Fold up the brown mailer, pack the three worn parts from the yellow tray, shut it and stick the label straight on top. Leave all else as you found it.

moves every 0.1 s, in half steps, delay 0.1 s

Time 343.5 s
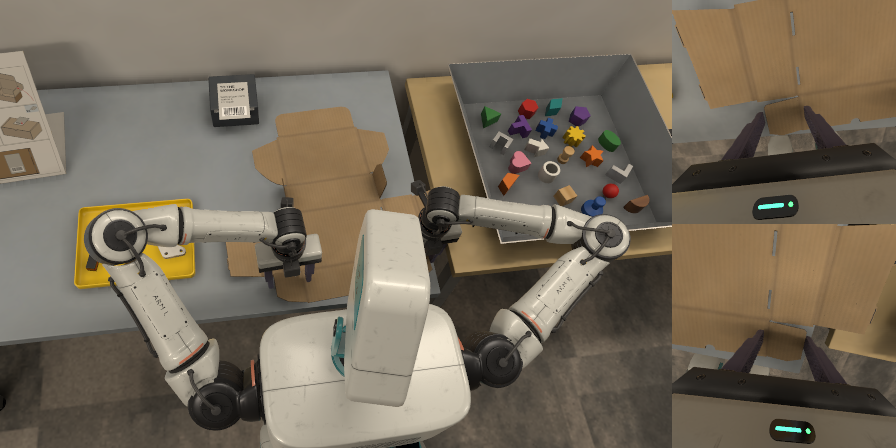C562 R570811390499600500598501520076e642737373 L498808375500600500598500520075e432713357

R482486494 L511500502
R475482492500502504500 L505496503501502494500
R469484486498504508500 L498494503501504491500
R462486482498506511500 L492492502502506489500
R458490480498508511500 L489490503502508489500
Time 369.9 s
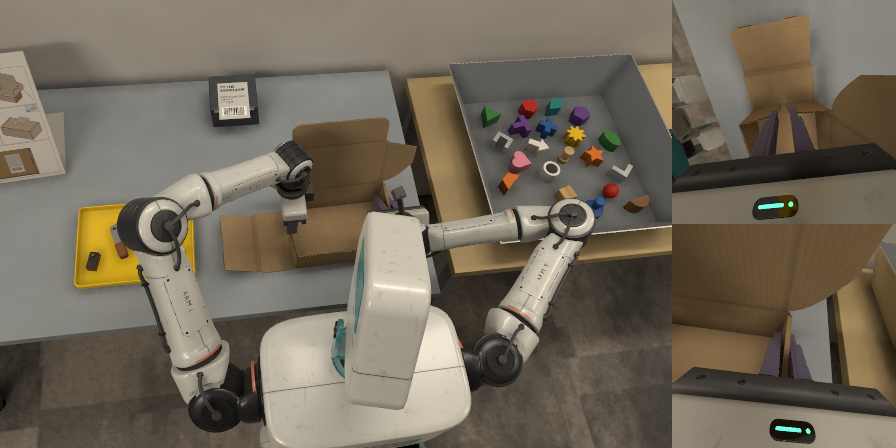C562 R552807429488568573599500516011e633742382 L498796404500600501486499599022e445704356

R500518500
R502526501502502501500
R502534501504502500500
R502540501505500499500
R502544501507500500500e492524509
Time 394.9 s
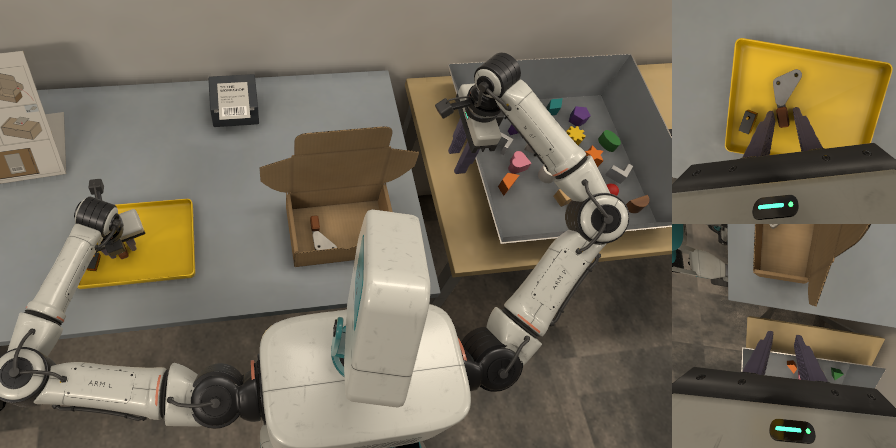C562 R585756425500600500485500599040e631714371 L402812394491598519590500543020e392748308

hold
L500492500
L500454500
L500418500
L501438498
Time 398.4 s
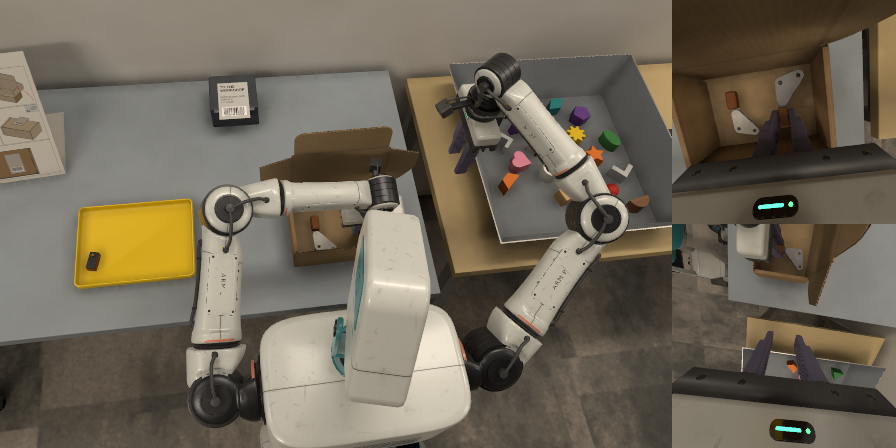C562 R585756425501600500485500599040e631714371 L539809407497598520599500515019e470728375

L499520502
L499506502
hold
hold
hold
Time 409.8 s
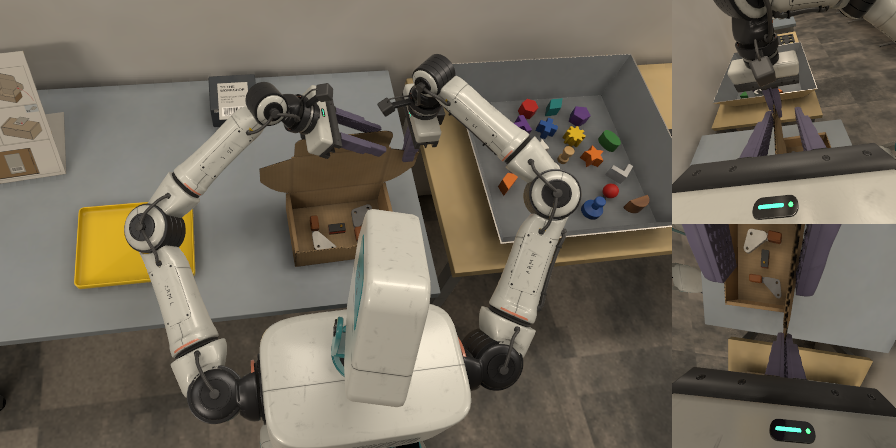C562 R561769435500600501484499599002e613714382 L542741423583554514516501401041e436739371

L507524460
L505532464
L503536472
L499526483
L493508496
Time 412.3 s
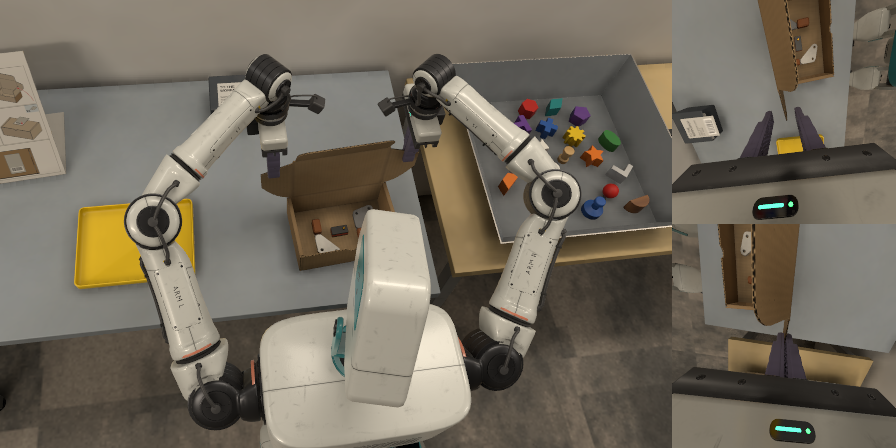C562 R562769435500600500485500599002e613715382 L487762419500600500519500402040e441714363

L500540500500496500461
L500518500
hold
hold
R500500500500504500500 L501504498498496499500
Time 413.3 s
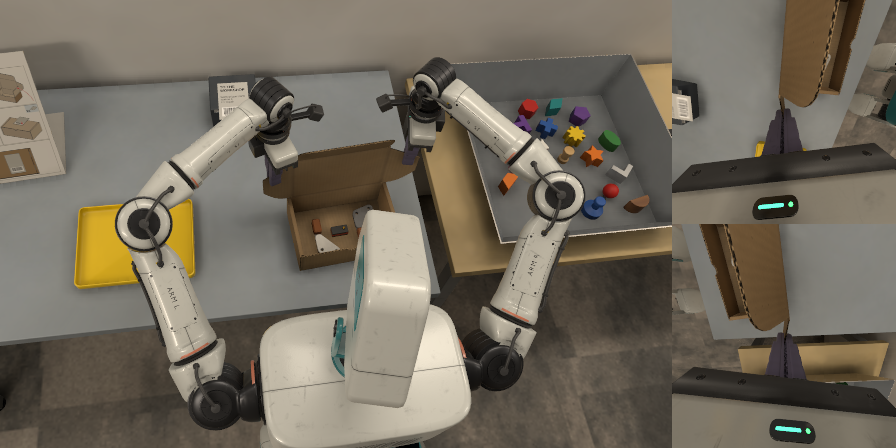C562 R561769431500600500527500596002e615712379 L489769416500600500562500421002e439713361

R488502470503576502500e511478478 L521504484503428499500
R484502472505576503500e509478477 L524506487505428499500
R479504476509578505500 L526506492508428498500
R476506481510578506500 L527508498511428497500
R474506485511576509500 L528510500514430497500
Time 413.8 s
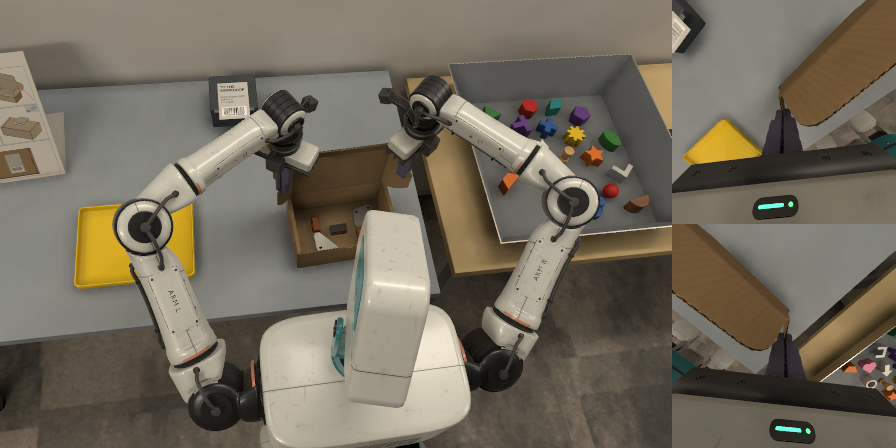C562 R557770424499600506580497560002e617706373 L495769413499600506596503471002e441708358

R473508491516570512500 L525512505517436494500
R477512496521562512500e503472472 L520514510524444495500
R483516501530542513500 L514520508533460496500
R491522507538522511500 L508526510539478500500
R498528508542510508500e533502480 L503530511542490504500e498470468
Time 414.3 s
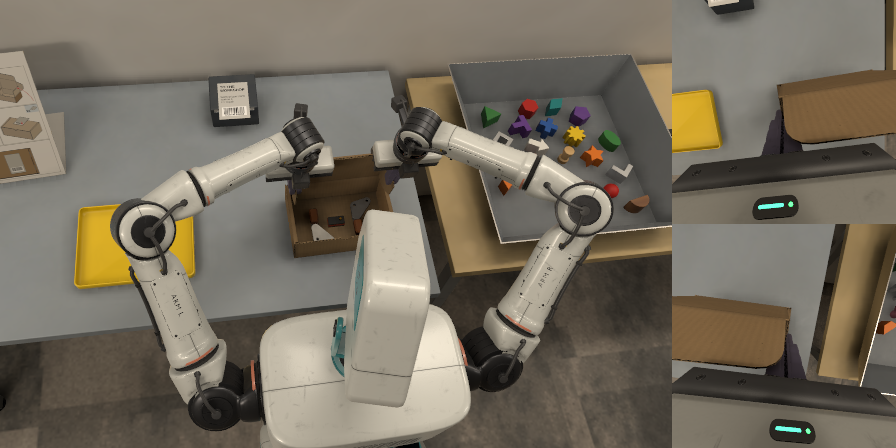C562 R552773423496596528599501511002e620700365 L500773414495596528598499520002e441701352

R500532512543504507500e537520496 L500532512544498505500
R499534513544500505500e529524506 L497536512544500508500
R501536514544500505500e513518510 L497538512544500508500
R500536512543502507500e506528525 L497538510543498507500
R499534509541502506500e496538537 L498536508541498506500
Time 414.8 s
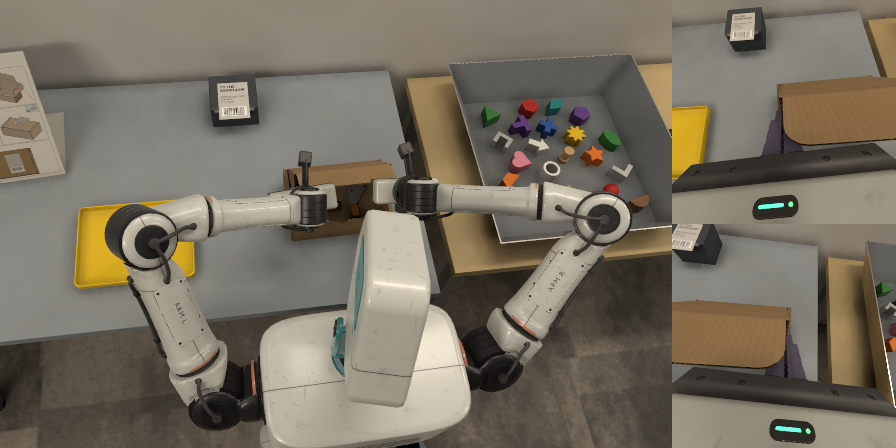C562 R551784426489573568599504511002e627706368 L500783418489573568598496520002e448694348

R500530507535502504500 L499534506536498505500
R500524504529502506513e485536540 L499528502530498504513
R499514502516500505500e494528526 L500516500518500501500
Re499510506
hold
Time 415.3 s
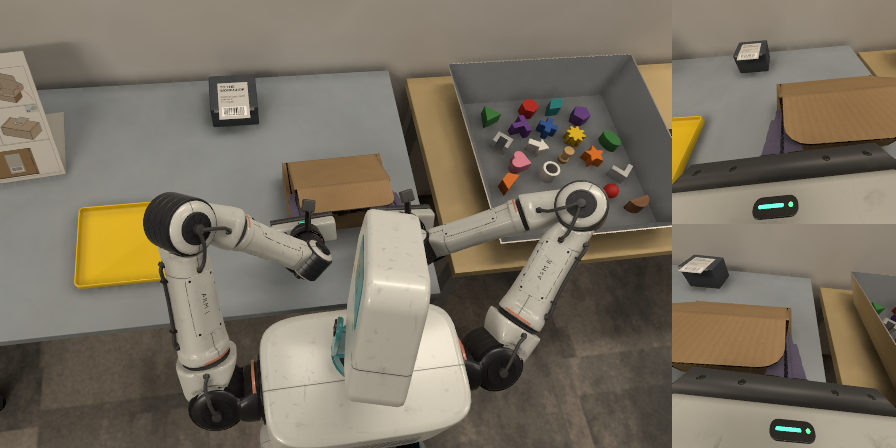C562 R551789426487556582599506512002e625714375 L500789418488556582598495518015e458697354

hold
L502498501
hold
hold
R501498494498500499500 L500496496498500499500
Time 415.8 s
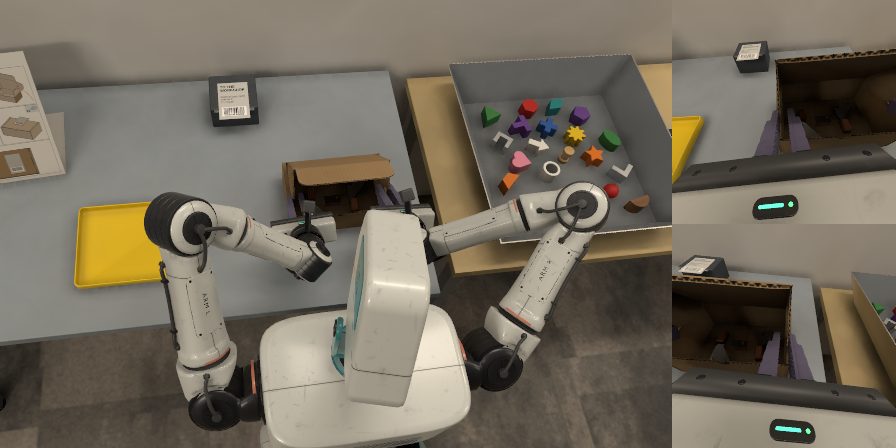C562 R551789426487556582599506512015e625714375 L500789418487556582598494519015e458697354

R505480468480502495500e521486477 L502478469479498497500
R514462445460502493500e544482454 L502462443461498495500
R537466454455500494500 L479466446456500492500
R552482480459498494500 L458484465458502492500
R535494495474498496500 L467496485474502496500
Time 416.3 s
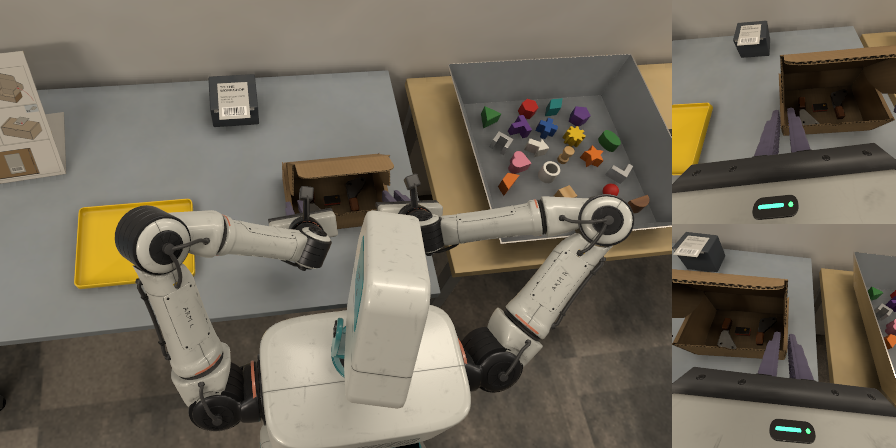C562 R557783418491576564599504510015e637713364 L497783408490576564598495521015e441693341

R513498498491500499500 L487498495491500499500
L498500499
hold
hold
hold
R505502508483516518506 L500474488499502502495
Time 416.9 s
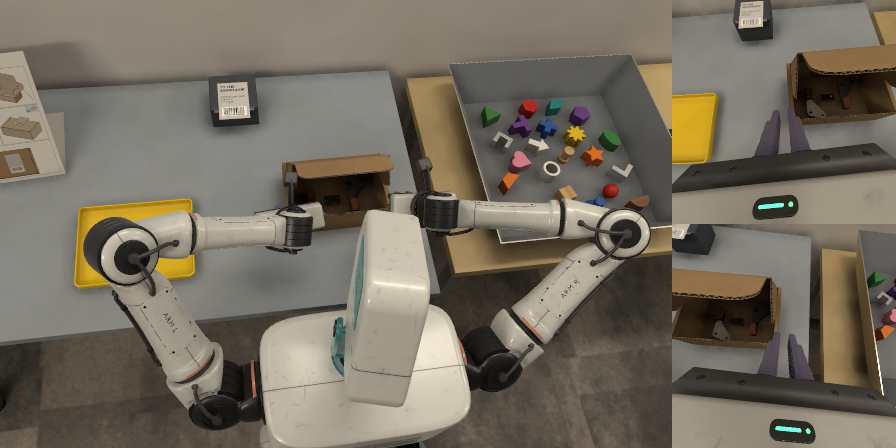C562 R560782418491581558599504510015e638714363 L494783407491581558598496521015e439694341

R508502514465532535511 L503448476496504502492
R510502515459536541500 L505438473496504502500
R508502514459536541517 L504440474495504504485
R507502516459536541500 L503440479495506504500e481500484
R506504517461536542509 L506438485496506502500e484506495
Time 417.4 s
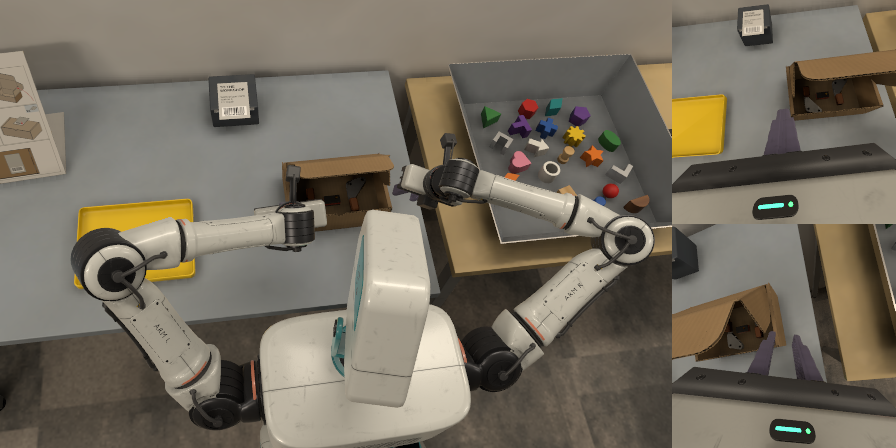C562 R562783421477591534591533475032e645722363 L494768401491582556598499517000e434692333

R502506520462540536500 L513440498
R499506521460544528514 L519442511496500500500
R493508524459548518500e472490528 L523444521
R488512528458550508514 L525448524497500501500
R485514529459552503500 L534456525497500501500
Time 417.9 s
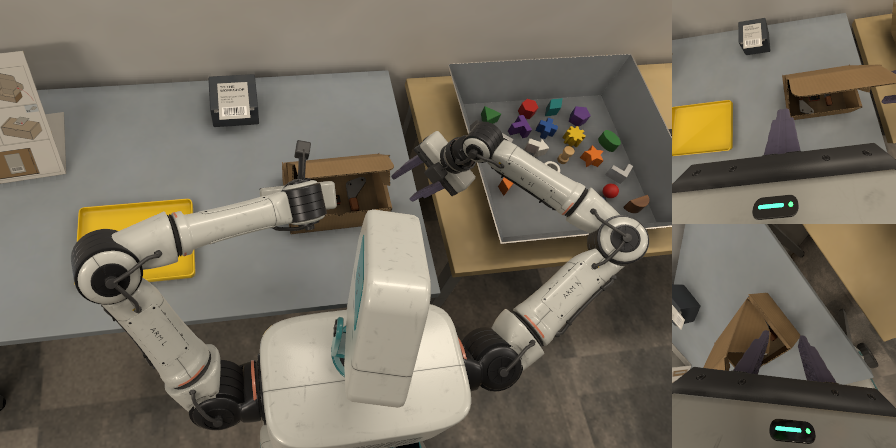C562 R561785427462592513560535428065e641724368 L499752403492584554599500515000e438690335

R485516529459552503514 L544466528
R484516527457552505500 L555482528
R483516525460548504500 L559496526500500500500
R482524522476532502500 L560506524
R480532518490514501500 L558510523
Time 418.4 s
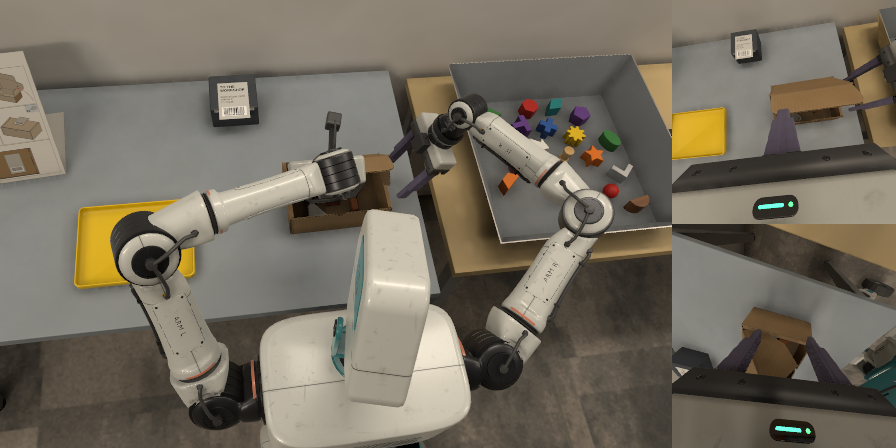C562 R557789434460592494519502402083e628724379 L513746410491585552599501516000e453689342

R485538510 L543518518
R492538505 L523526512
R497524501 L510528503
L505530496e501500498
L502536489e499498495
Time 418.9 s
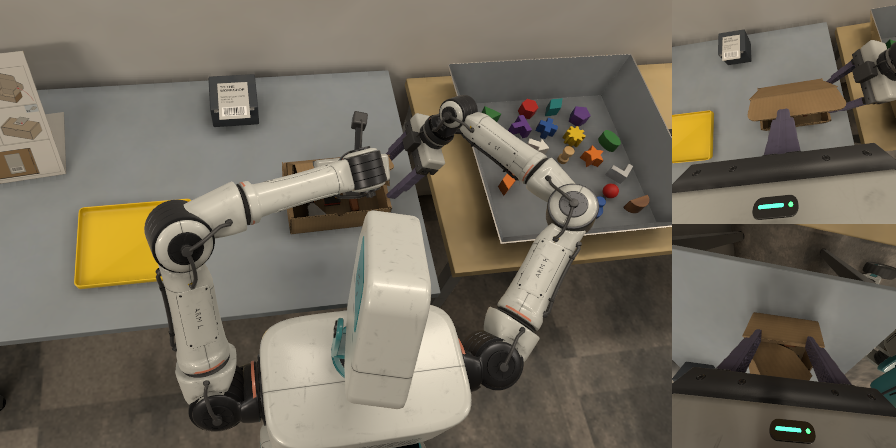C562 R554795436459591494515500401083e627727381 L521752413492585552599500515000e459690346

L503542483
L501554482496500500500
L502562485489500498500
L501568494483500497500
L498570503474500496500
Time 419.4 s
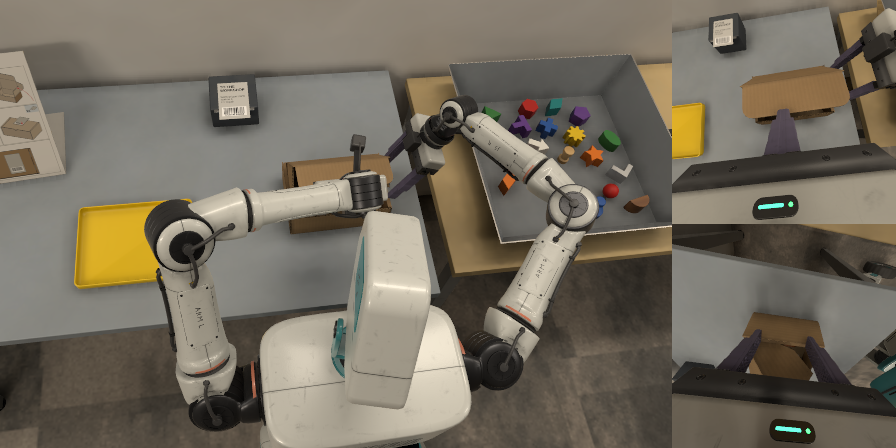C562 R554795436459591494515500401083e627727381 L522765408493587549599500515000e459692349

L497562512465500496500
L497548517461500495500
L496536523459500494500
L495530527460500493500
L496536519471500494500
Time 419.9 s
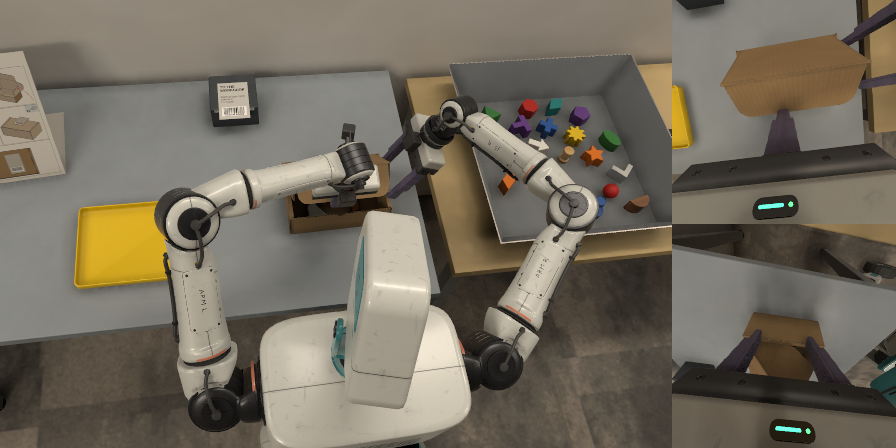C562 R554795436459591494515500401083e627727381 L521778411497598517599500515000e459706363

L499546506483500497500
L499552502496500500500
L500556500504500500500
L500554500513500501500
L500544500515500502500e500490493
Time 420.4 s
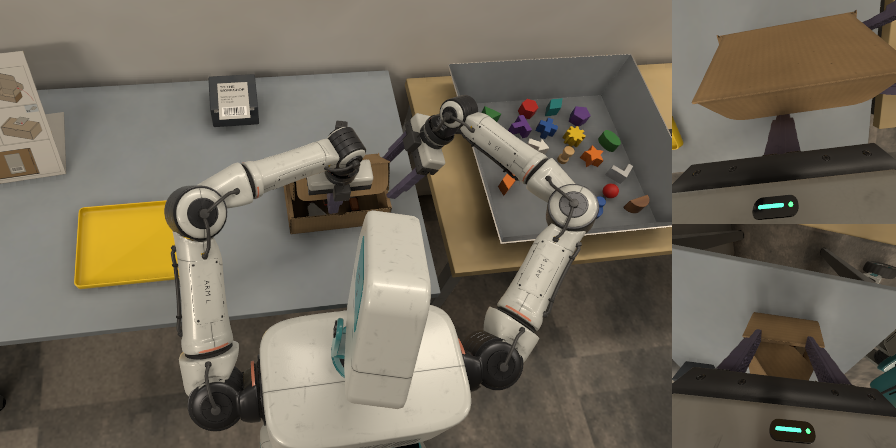C562 R554795436459591494515500401083e627727381 L521791411499600509599500515000e459711366

L500526500509500501500
hold
hold
R506480510
R511438521500500496500
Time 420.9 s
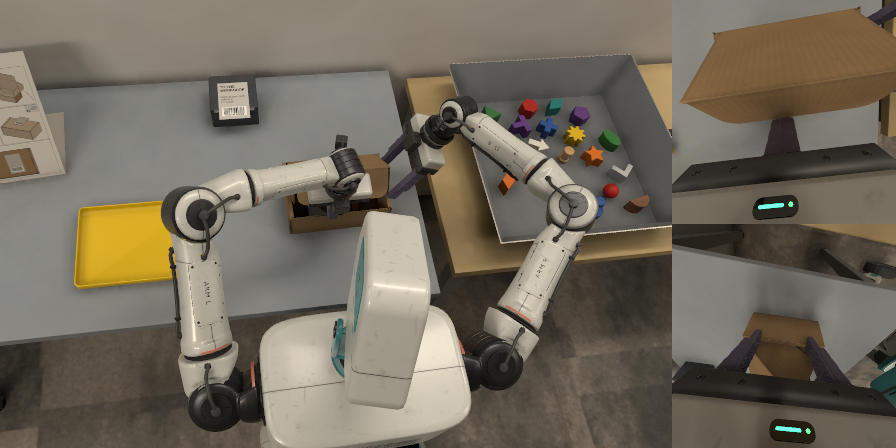C562 R555794437460591493515499401083e626727381 L521794411498599516599500515000e459709365

R505406531503500495500
R497404536503500490500
R484412539502500489500e424458515
R466426533502500489500e411466517
R441462516504500486500e414478516
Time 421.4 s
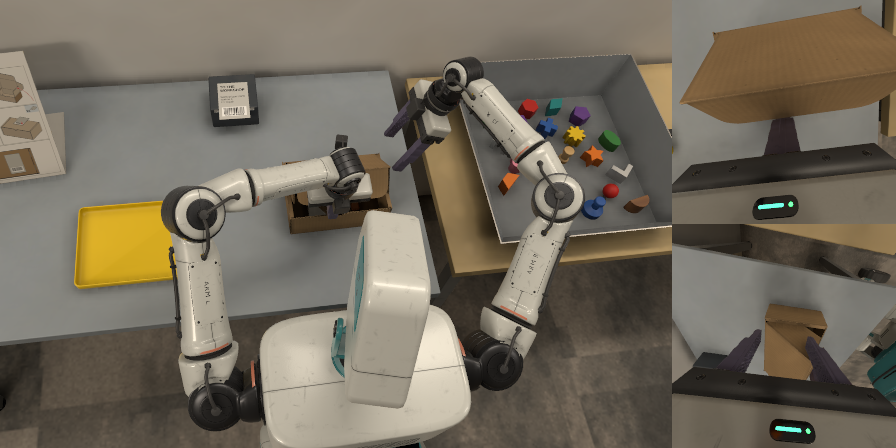C562 R553771445465594495515500401083e610717384 L521794411498599516599500515000e459709365

R423504496502500485500e431488510
R447546471502500489500e488492500
R484572453501500494500e539496489
R503582453501500494500e544500489
R502590462501500491500 L501508503500500500500
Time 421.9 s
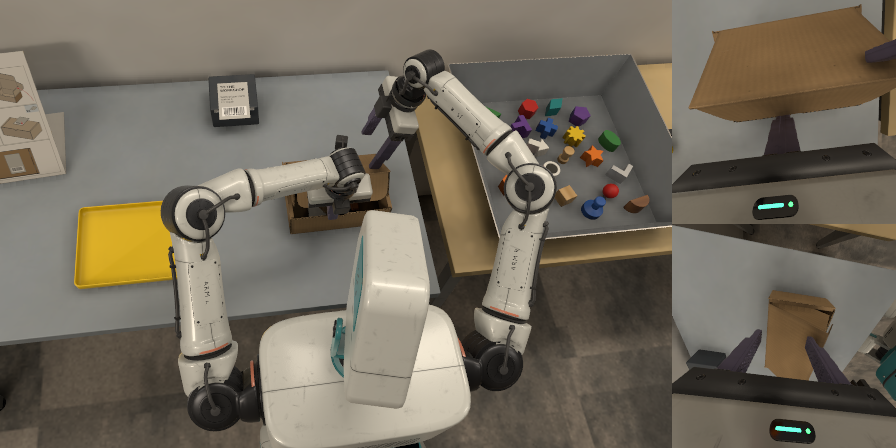C562 R542780438477597496515500401083e607715384 L521794411498599516599500515000e459709365

R502572478501500494500 L503486483
R502554489 L505464464
R503542495 L505464473
R502534497500500500500
R503522499
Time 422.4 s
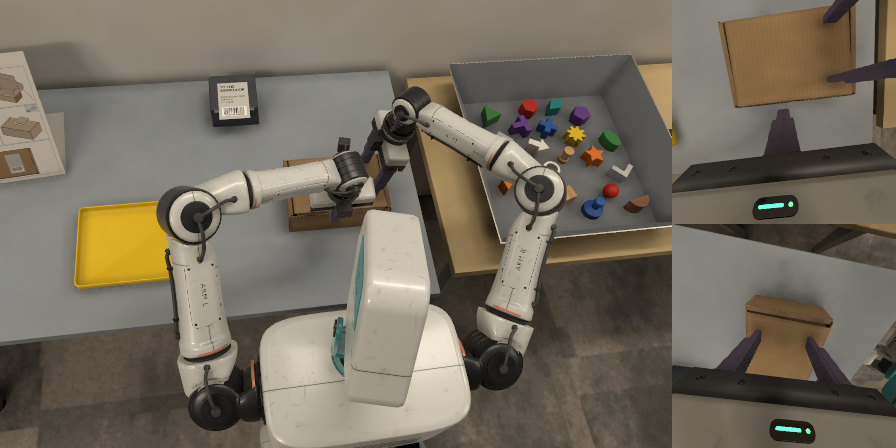C562 R542793434479598497515500401083e609718385 L522789406498599516599500515000e458706362

R501512498
hold
hold
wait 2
L501500503
hold
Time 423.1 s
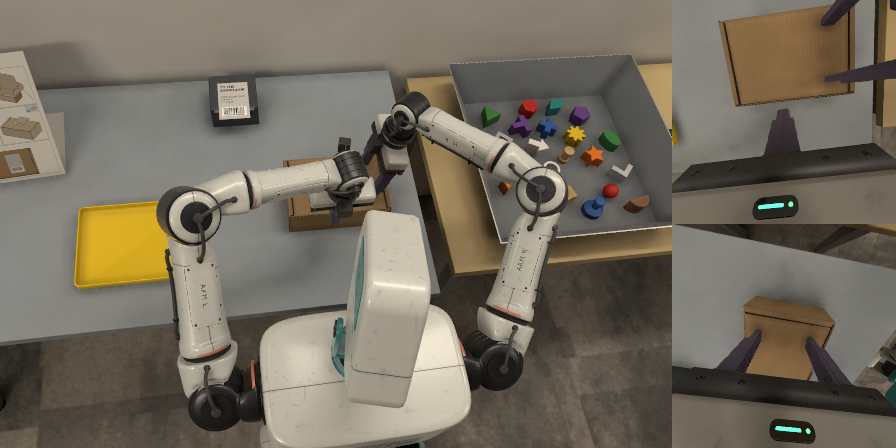C562 R542794434479598499515502401083e610718384 L522789406498599516599500515000e458706362

hold
hold
R514480504 L453478523506520506510
R527452509497500498462 L408456545513540510512
R544446519499502497500 L395454556520548514500
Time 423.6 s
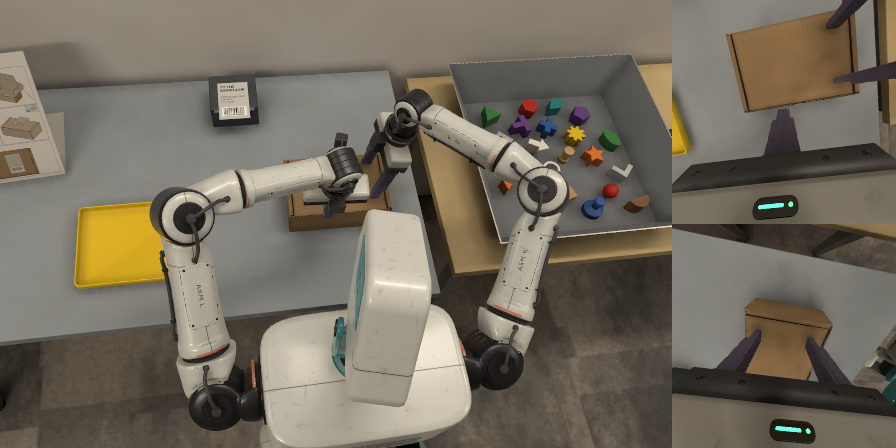C562 R546787436480598498515501401083e611716383 L509783412497597523600504496000e450705360

R560462524499504495460 L406464560524550522518
R559480526499504495460 L422478572532552528500
R544488519499502497469 L432486578536554533506e464498479
R524494510 L436490580538554534500e464500479
L438492581541554533505
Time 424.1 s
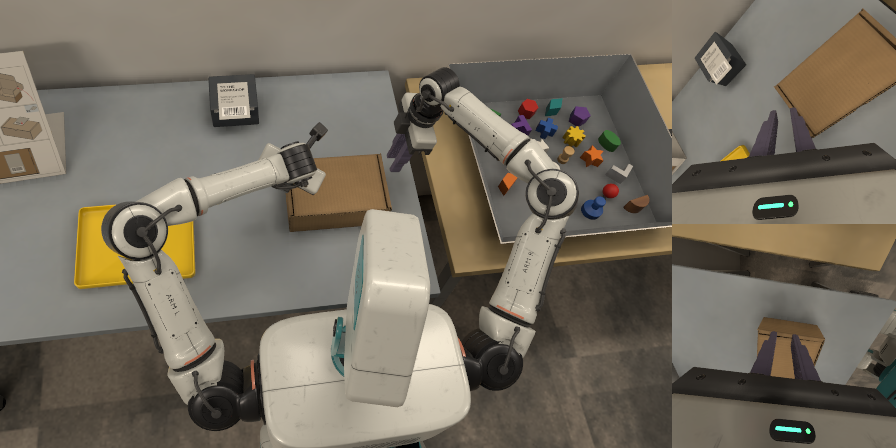C562 R557783441482598498513500401027e614716382 L491778431491585552584535458024e436706354

L438500581541554533500
L435506582541554533507
L432518590539556532500e426564488
L429530595539554532506e419592491
L427538596539552532500e423610492
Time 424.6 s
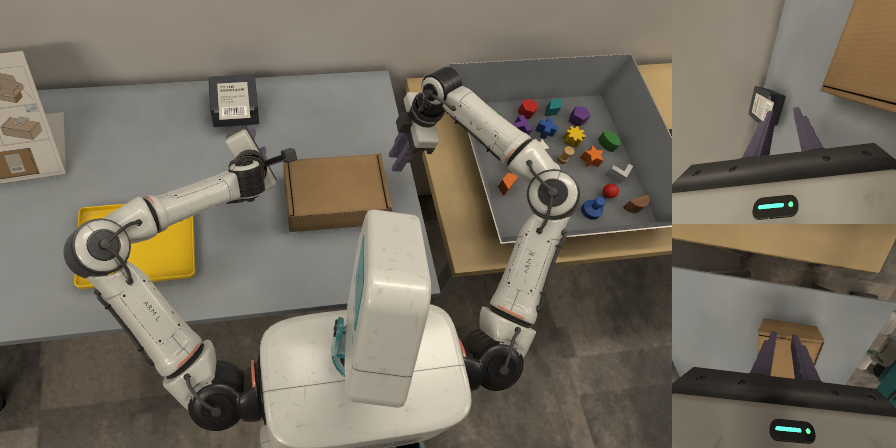C562 R557783441483598498513500401027e614716382 L472781455503558581540574445042e418720350

L430538591538552530504e436612490
L438532573530542525500e457594491
L452526553522530518500e475572495
L475512530514516508500
L491502511506506501500
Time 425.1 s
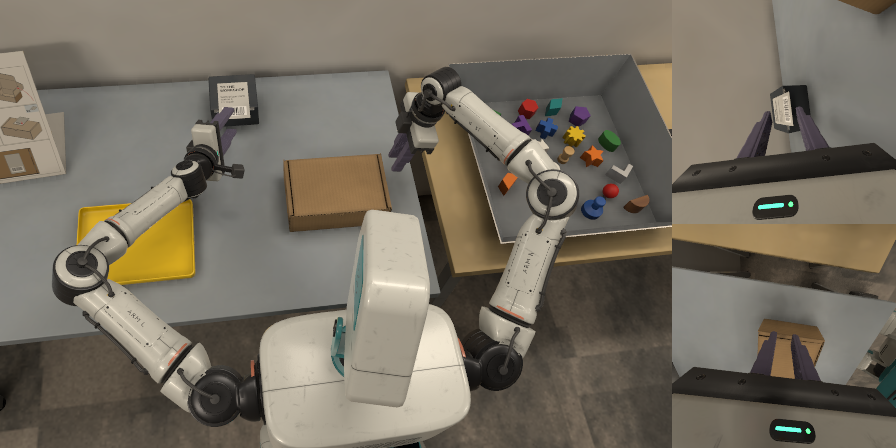C562 R557783441483598498513500401027e614716382 L459789472523540589505591458046e409740349

hold
hold
L507512527500500500500e514514523
L514520550500502500500e531518542
L516520547e532514540
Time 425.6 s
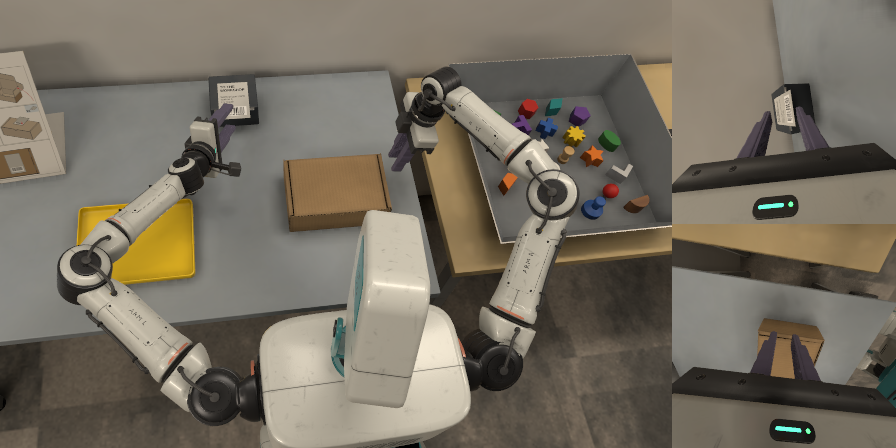C562 R557783441483598498513500401027e614716382 L460791479524540588505591458046e412743353

L509512531
L503504514
hold
hold
L500500500500500500460
L500500500500500500460
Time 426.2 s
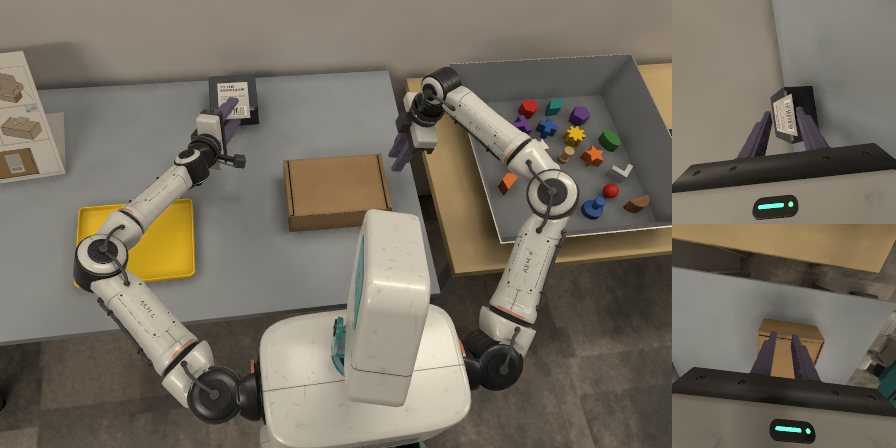C562 R557783441483598498513500401027e614716382 L461792481524540589505591458046e415744356

L500500500500500500460
L500500500500500500466
hold
hold
L500496500
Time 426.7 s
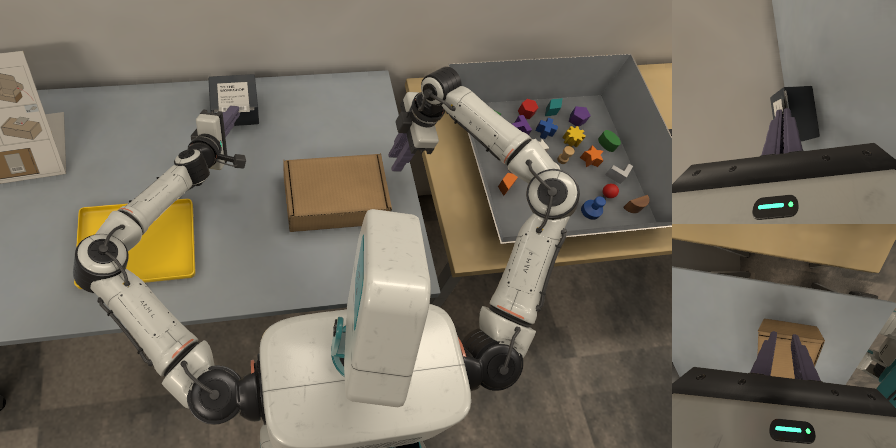C562 R557783441483598498513500401027e614716382 L461792481524540588505591458002e415744356

L500478500
L499456502
L499440497
L501428491
L504422477
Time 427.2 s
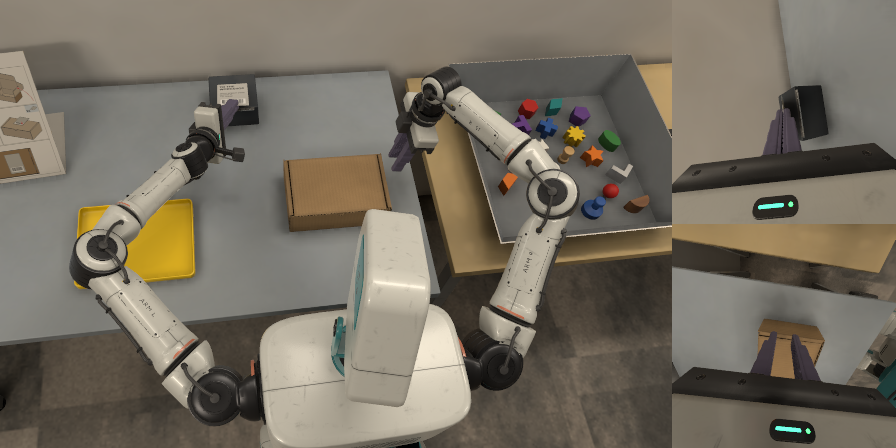C562 R557783441483598498513500401027e614716382 L461782481524539589505591458000e416733355

L504424465e490452466
L501454475e488480477
hold
L502500501
hold
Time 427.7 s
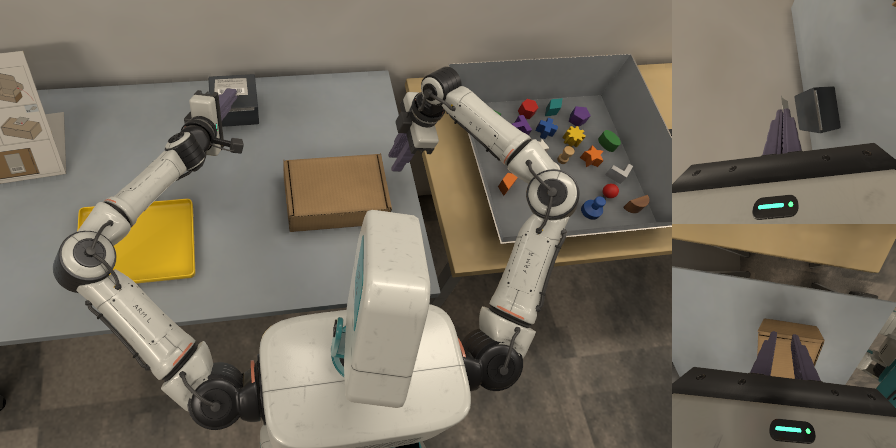C562 R557783441483598498513500401027e614716382 L462770476524540588505591458000e415726350

L508500495
L545498471494500499500
L585494443487500499500
L606488431487500499500e518470501
L610492428487500499500e526466506
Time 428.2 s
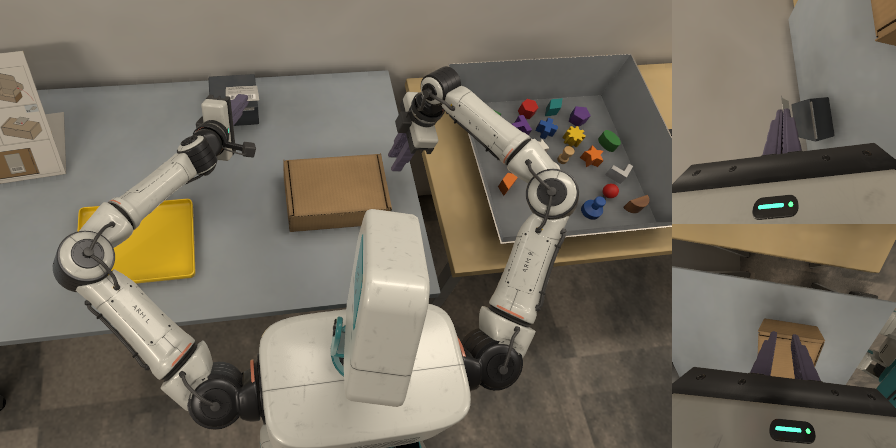C562 R557783441483598498513500401027e614716382 L477768466525546585506587452000e416723349

L607496429487500499500e534466513
L607498429487500499500e541464517
L609502430487500499500e548466521
L607508429487500499500e554470523
L607510429488502497500e560470524
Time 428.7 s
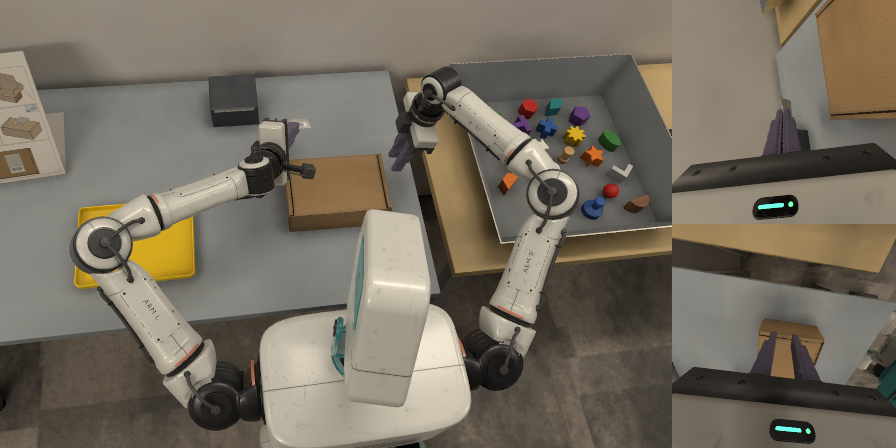C562 R557783441483598498513500401027e614716382 L507768446525555579507581441000e428714354

L603516429488502497500e563474523
L577542422491500499500e549488522
R494502499 L548568419496500500500e531506523
R461502495502502504500 L523572437e516520524
R428506492503502507500 L509568457e510526522
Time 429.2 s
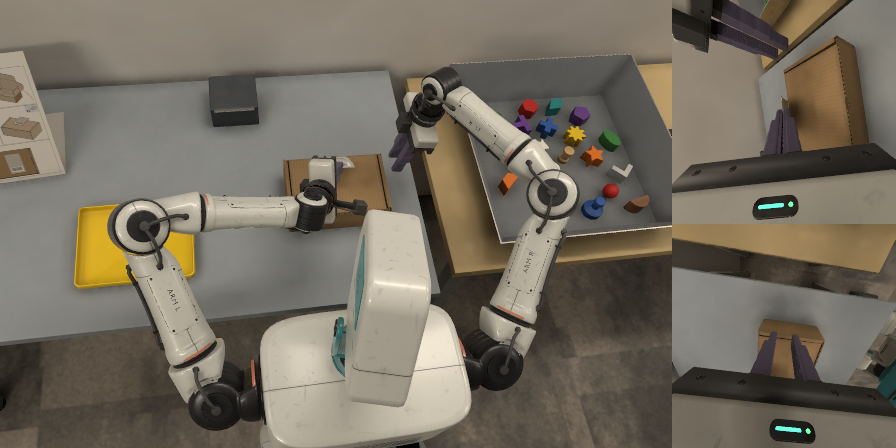C562 R556783441482598498513500401027e613716382 L525779427526560576507577437000e439713361

R416506489503502507500 L503556476
R413506490502502508500 L500540488
R414510488504502509500 L500522496
R420518490502502508500
R433526491
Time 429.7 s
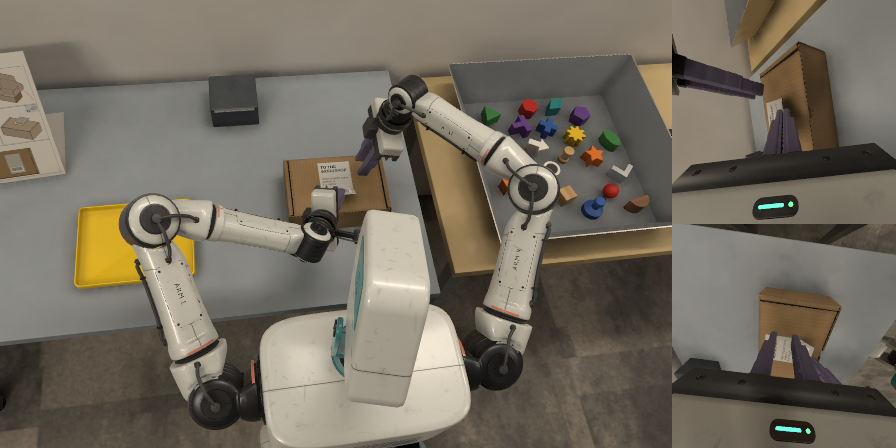C562 R533786437476597501511504401027e603716385 L525790423526560576508577437000e441717364

R449534495501500503500e469506509
R470536499
R487534499
R497520501491498499500
R500512500482496499500 L501500498500500500514
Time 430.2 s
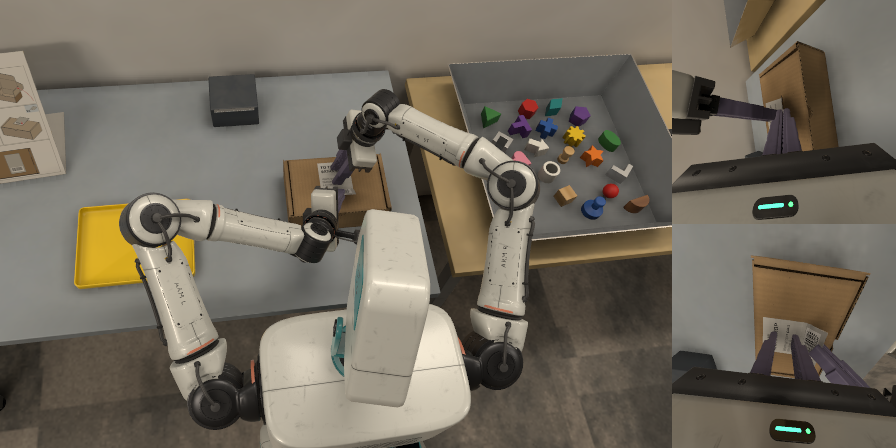C562 R523793436474597500510503401027e596719388 L525790423526560576507577436000e441717365

R500512500485496498500
hold
hold
hold
hold
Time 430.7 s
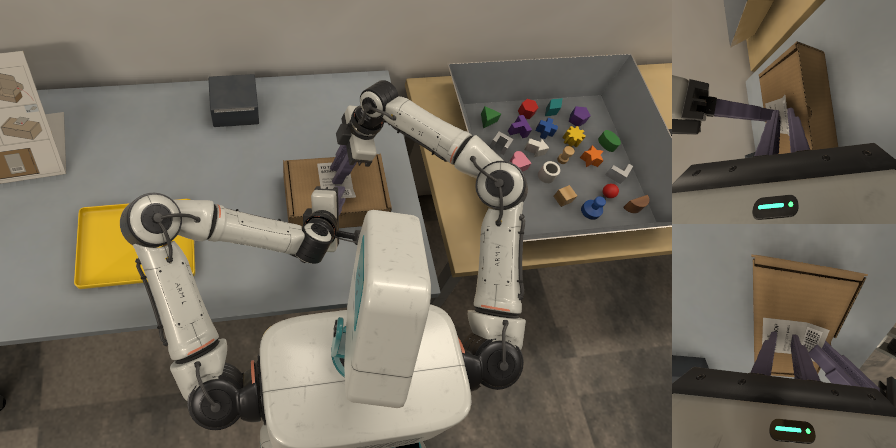C562 R523793437475597492512495401027e594722389 L526790422526560576507577437014e441717365

hold
hold
L498500503
hold
hold
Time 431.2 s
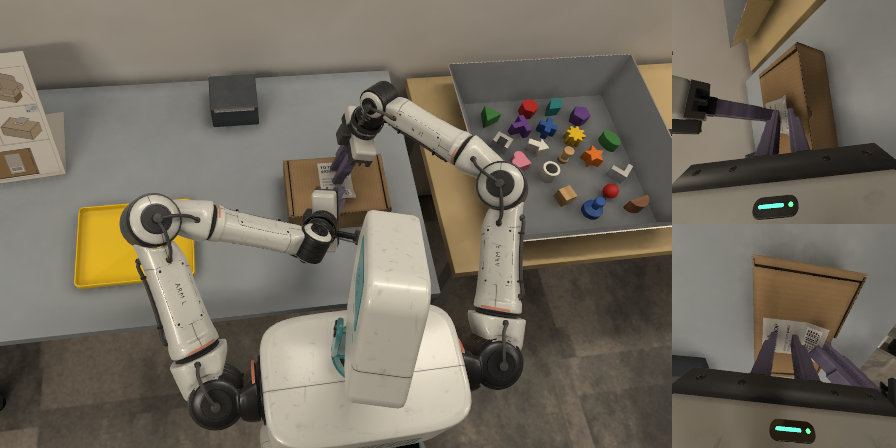C562 R523793437475597493512496401027e594721389 L525790423526560576507577437014e441717364

hold
L484472479
R498510499500500500500 L467444457498500499510
R500498496504500500500 L452432460e443458436
R500486488509502501500 L440434476499500502520e434468428
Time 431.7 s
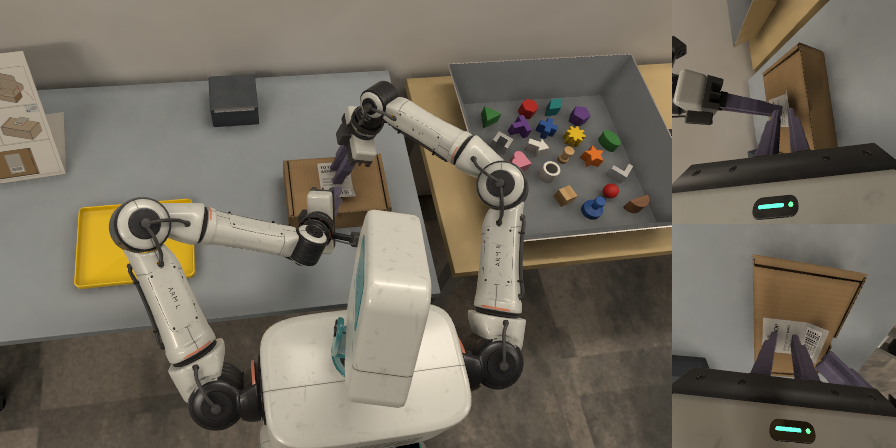C562 R523793436475597494512497401027e595721389 L519780416526560576508577436014e433711356

R504482465512504503500 L427442487e425486423
R508492444512502503500 L417452490500500500525e420502420
R506512455 L411468496e419520421
R501526482 L407484500500500500510e422536423
R501520498 L406492502
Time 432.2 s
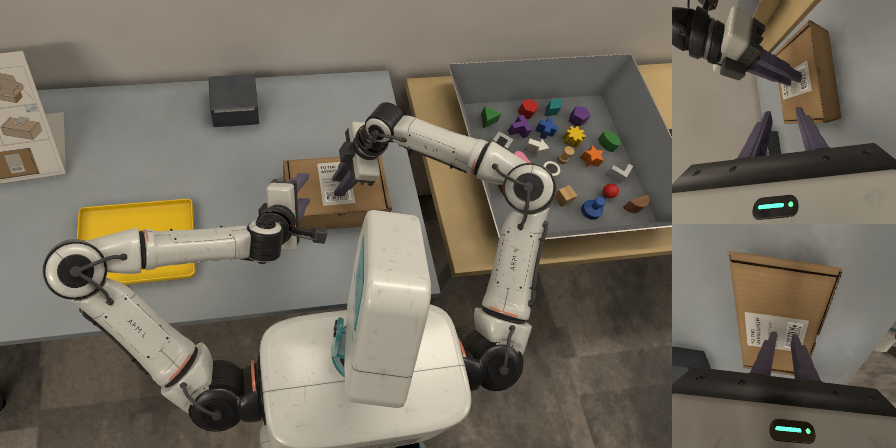C562 R524793427474596503510505401027e603714384 L499769414526560576507577436054e411714334

R501504498500500500500 L408490501499500502505
R501492498 L423492501
R504474500 L442494503
R526444504 L468498502500498500500
R552428506500500500508
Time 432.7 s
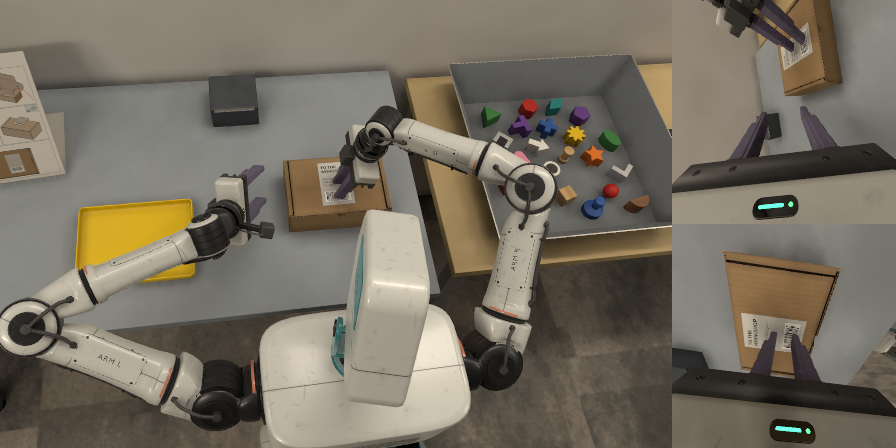C562 R526788427474596503510505401027e605712382 L478767414526560575507577436060e399725320

R572430508
R582444507498500499517
R589454507 L500500500
R594460507500500500511
R595462505
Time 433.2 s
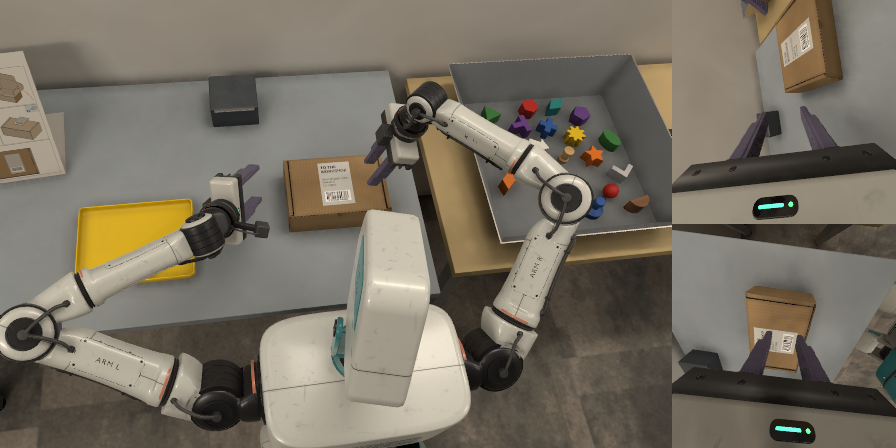C562 R547773429474596503510505401053e621710375 L479767414526560575507577436060e399725320

R592466506498500499506
R576472506e532500477
R556480503
R530488501
hold
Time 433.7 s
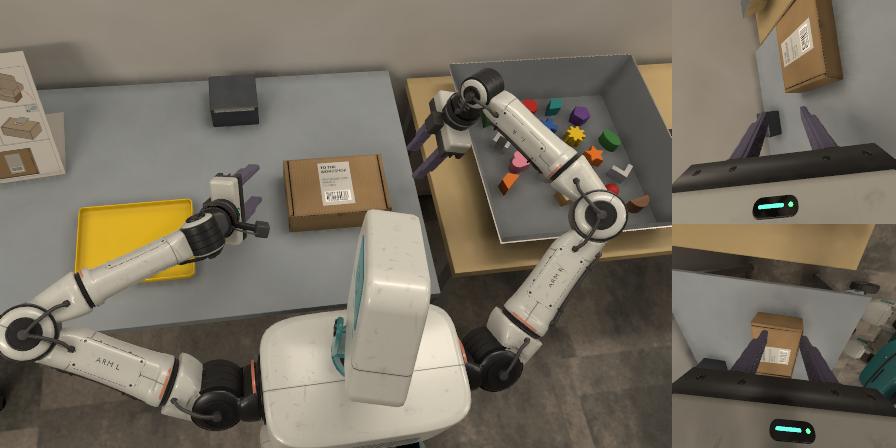C562 R567765430473596502510505401060e630711369 L479767414526560575508577436060e399725320

hold
R500500500
hold
hold
L501500498
hold
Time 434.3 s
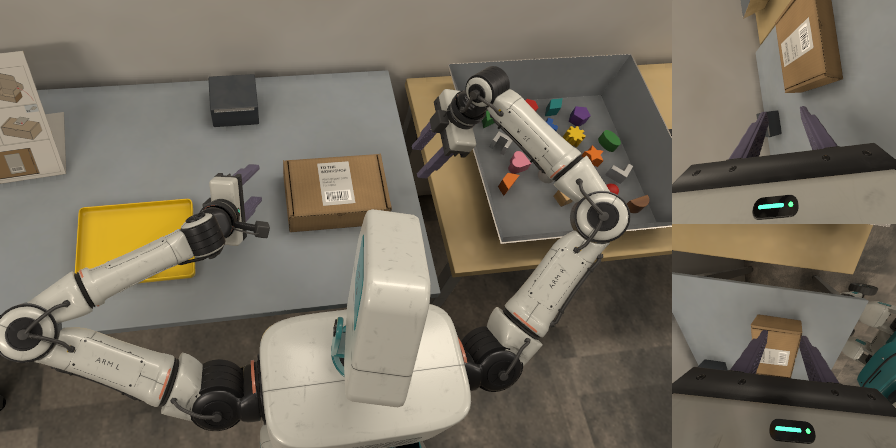C562 R567765430474596502510505401060e630711369 L479767414526560575508577436060e399725320

hold
L500498500
hold
L500500500
hold
hold
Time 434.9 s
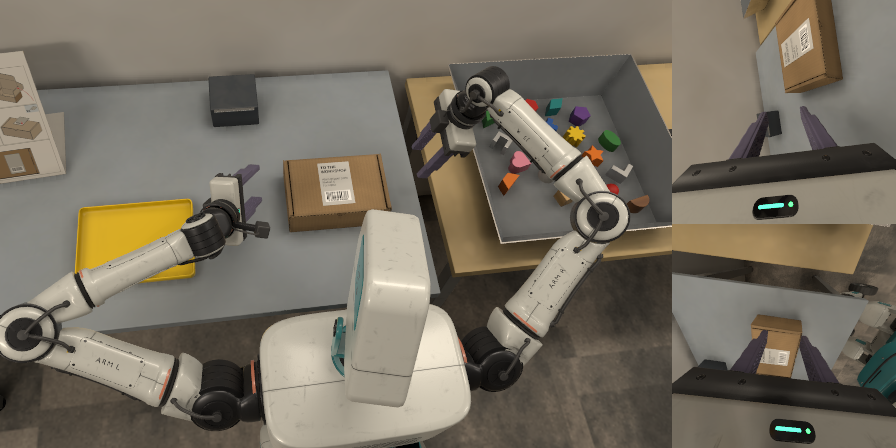C562 R567765430474596502510505401060e630711369 L479766414526560576507577436060e399725320

hold
hold
hold
hold
hold
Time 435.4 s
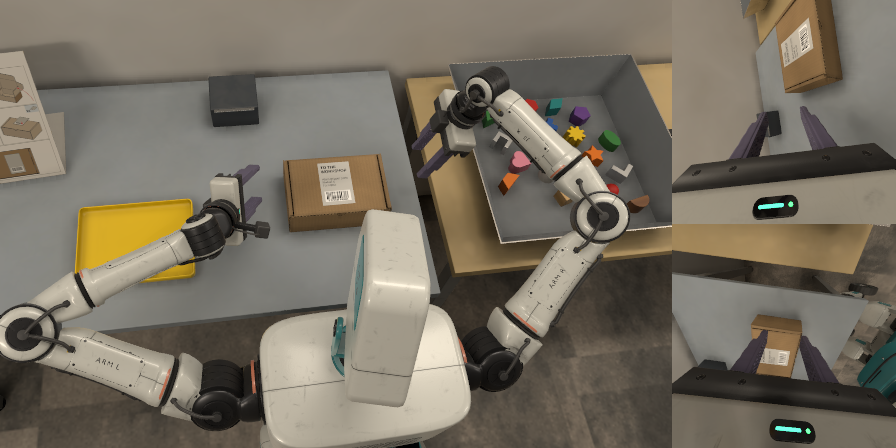C562 R567765430474596502510505401060e630711369 L479766414526560575507577436060e399725320

done
